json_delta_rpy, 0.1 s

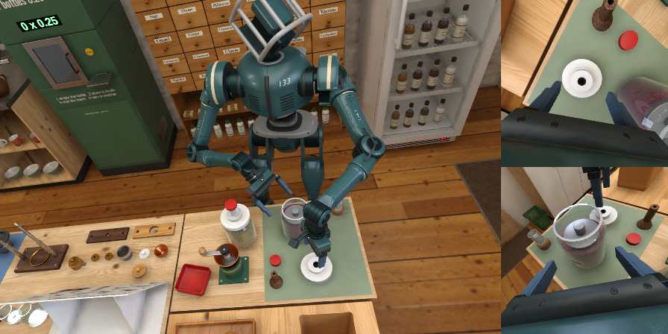R 419 51 122, 39 69 -61, 87 -50 0, 110. L 598 194 105, 7 -6 -100, -84 -54 -3, 84. Base. Camera 1124 272 1116, -64 -27 -72, -21 96 -17

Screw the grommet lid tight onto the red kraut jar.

{"left": {"position": {"x": 2.5, "y": 0.2, "z": -9.4}, "rotation": {"roll": 0.4, "pitch": 1.4, "yaw": -1.4}}}
